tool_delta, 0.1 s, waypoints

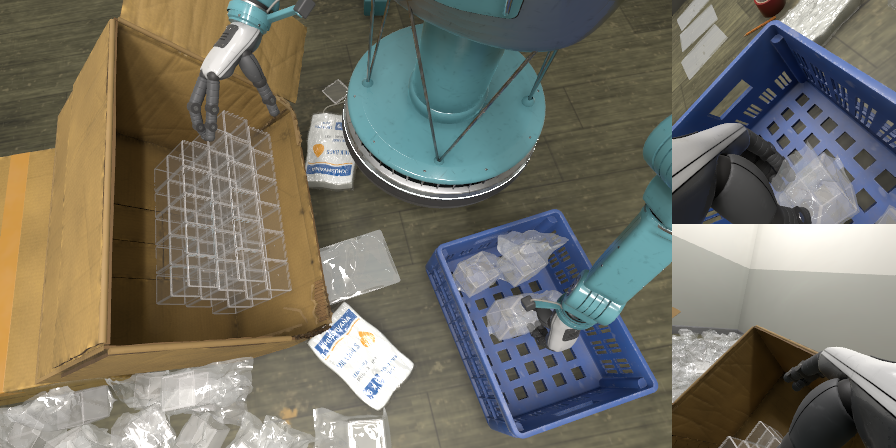R -170 533 383, 10 81 -57, -76 -31 -57, 96, tips 16 -12 123, 21 106 124, 4 106 125. L 377 877 121, -11 88 46, -28 -48 83, 30, tips 16 -23 124, 22 -67 126, 4 -68 126. Camera 1030, -4 93 36, 100 4 0

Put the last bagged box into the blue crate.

R500500500500500500499t500500500i500500500m500501500 L500500500499500500524t500511500i500486500m500486500
